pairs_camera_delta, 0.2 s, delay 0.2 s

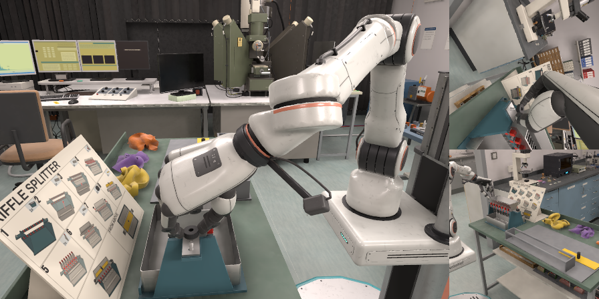R -59 139 512, -15 65 75, -96 9 -28, 9, tips 21 45 176, 22 87 179, 9 64 89, -14 61 80, -31 59 72. Base. Camera 509, 1 -94 -35

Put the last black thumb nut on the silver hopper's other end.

position x=+0 y=+2 z=+1 rotation rx=-0.2 ry=-0.1 rz=+0.1 grip=-9 thumb thumb_x=+1 thumb_y=+7 thumb_z=-2 index index_x=+1 index_y=-8 index_z=-2 middle middle_x=+0 middle_y=-1 middle_z=+3 ring ring_x=+0 ring_y=-1 ring_z=+2 little little_x=+0 little_y=+0 little_z=+2 | base forward=+0 left=+0 turn_left=+0.0
